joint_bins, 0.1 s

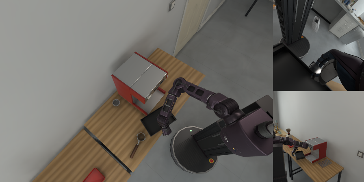R joints 16 66 -44 110 78 -67 -67, 324 -268 932, 3 -28 -96, -13 95 -28, 25, tips 13 20 104, 18 57 105, 4 57 105, -10 56 102, -23 53 92. Torso joints 832. Base. Camera 571 -134 2134, -15 -40 -90, -89 46 -6

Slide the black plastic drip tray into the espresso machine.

128 128 128 128 128 128 128 33 128 128 128 128 128 128 128 128 128 128 128 128 128 128 128 128 108 118 133
